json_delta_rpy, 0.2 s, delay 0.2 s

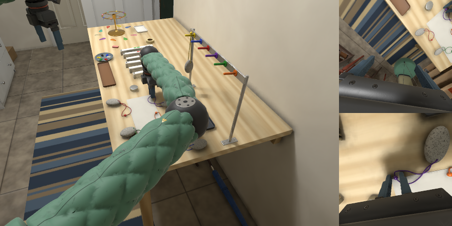R 922 127 15, 0 0 -100, -55 -84 0, 22. L 643 382 318, 0 0 -100, 0 -100 0, 110. Camera 246 -478 688, 60 44 -66, 59 -81 0

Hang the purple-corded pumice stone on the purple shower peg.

{"right": {"grip": 0.00}}
